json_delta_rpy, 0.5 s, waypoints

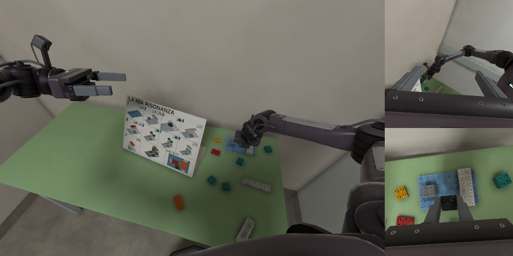R 543 -415 72, 36 -23 -91, -53 -85 1, 30. L 536 69 517, -21 -98 -7, -94 18 30, 110. Base. Head -16 48. Camera 132 -22 752, 64 -18 -75, -28 -96 0

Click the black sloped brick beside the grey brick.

{"right": {"position": {"x": 3.2, "y": 1.7, "z": -12.3}, "rotation": {"roll": 0.2, "pitch": -0.2, "yaw": 1.6}, "grip": 0.00}, "left": {"position": {"x": -0.1, "y": -0.1, "z": 0.2}, "rotation": {"roll": 0.0, "pitch": -0.1, "yaw": 0.0}}}
